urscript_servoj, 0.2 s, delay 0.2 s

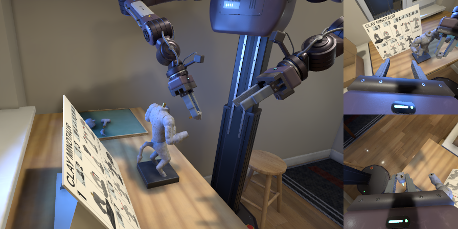R joints 70 36 -101 101 -41 1 41, 400 23 224, -7 58 -81, 96 25 9, 24. L joints 36 82 -67 122 -15 -6 -129, 475 190 315, 57 -55 -61, -79 -57 -22, 59. Torso joints 946. Base. Camera 1006 368 474, -76 -55 -36, -61 79 8
servoj([1.2157, 0.6321, -1.7625, 1.7676, -0.7212, 0.0175, 0.7227]) # right
rq_move(199) # right
servoj([0.6206, 1.4243, -1.1656, 2.1375, -0.2624, -0.1106, -2.2516]) # left
rq_move(117) # left
set_torso([0.946])
set_base([0.000, 0.000, 0.0000])

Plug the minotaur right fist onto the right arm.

servoj([1.2898, 0.4255, -1.7937, 1.5287, -0.7820, 0.1913, 0.4733]) # right
rq_move(255) # right
servoj([0.6204, 1.4252, -1.1656, 2.1384, -0.2618, -0.1105, -2.2517]) # left
